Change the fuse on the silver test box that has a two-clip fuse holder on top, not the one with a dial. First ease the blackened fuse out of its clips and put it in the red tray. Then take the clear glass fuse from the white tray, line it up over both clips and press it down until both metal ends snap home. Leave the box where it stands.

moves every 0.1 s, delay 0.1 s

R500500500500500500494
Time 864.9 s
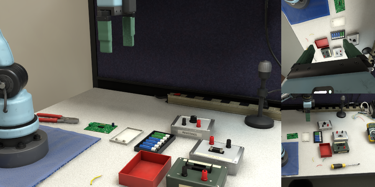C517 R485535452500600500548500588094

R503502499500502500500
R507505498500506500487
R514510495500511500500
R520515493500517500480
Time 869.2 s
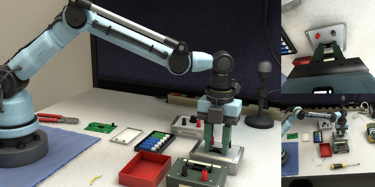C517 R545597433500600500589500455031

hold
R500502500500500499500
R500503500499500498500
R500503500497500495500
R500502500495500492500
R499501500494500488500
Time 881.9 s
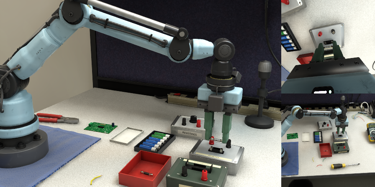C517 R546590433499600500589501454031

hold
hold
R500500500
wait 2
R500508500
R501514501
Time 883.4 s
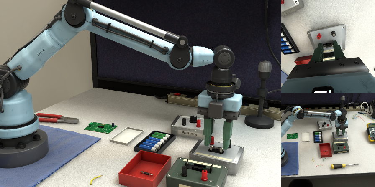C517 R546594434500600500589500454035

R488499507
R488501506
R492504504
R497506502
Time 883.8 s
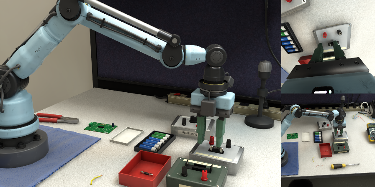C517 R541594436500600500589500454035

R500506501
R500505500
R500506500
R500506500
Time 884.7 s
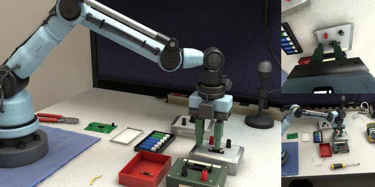C517 R541595436500600500589500454035

R500458500500500500535
R500462500
R500472500
R500485500
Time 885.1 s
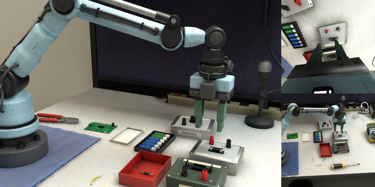C517 R541581436500600500589500454050

hold
hold
hold
hold
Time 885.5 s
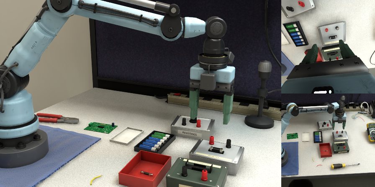C517 R541578436500600500589500454070

hold
hold
hold
hold
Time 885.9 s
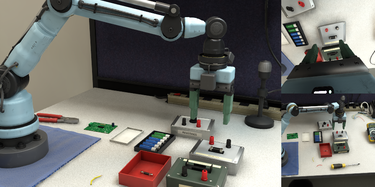C517 R541578436500600500589500454070

hold
hold
hold
hold
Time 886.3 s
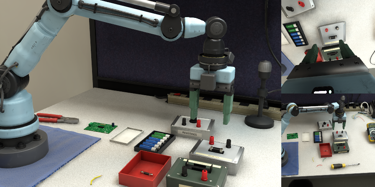C517 R541578436500600500589500454070

done
